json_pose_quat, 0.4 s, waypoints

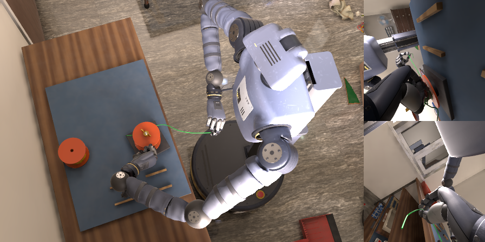R 196 -5 851, 32 56 -77, -16 83 53, 0, tips 15 40 124, 24 54 125, 6 55 125, -10 41 64, -21 39 58. L 485 26 858, 0 -87 -49, 99 -9 15, 0, tips 21 -44 80, 18 -47 124, 6 -43 74, -10 -40 66, -22 -39 60. Base. Camera 429 506 2355, -7 -36 -93, -99 15 1
{"right": {"position": [0.196, -0.005, 0.851], "rotation": [0.179, -0.031, 0.939, 0.291], "gripper": 0.000, "thumb": [0.015, 0.040, 0.124], "index": [0.024, 0.054, 0.125], "middle": [0.006, 0.055, 0.125], "ring": [-0.010, 0.041, 0.064], "little": [-0.021, 0.039, 0.058]}, "left": {"position": [0.485, 0.026, 0.858], "rotation": [0.385, 0.662, 0.556, -0.324], "gripper": 0.000, "thumb": [0.021, -0.044, 0.080], "index": [0.018, -0.047, 0.124], "middle": [0.006, -0.043, 0.074], "ring": [-0.010, -0.040, 0.066], "little": [-0.022, -0.039, 0.060]}, "base": [0.000, 0.000, 0.000]}

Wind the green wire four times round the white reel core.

{"right": {"position": [0.196, -0.004, 0.852], "rotation": [0.179, -0.030, 0.939, 0.291], "thumb": [0.016, 0.042, 0.124], "middle": [0.006, 0.053, 0.124], "little": [-0.021, 0.040, 0.058]}, "left": {"position": [0.485, 0.024, 0.856], "rotation": [0.383, 0.663, 0.557, -0.322], "index": [0.018, -0.048, 0.125], "middle": [0.006, -0.043, 0.075], "little": [-0.021, -0.039, 0.061]}}
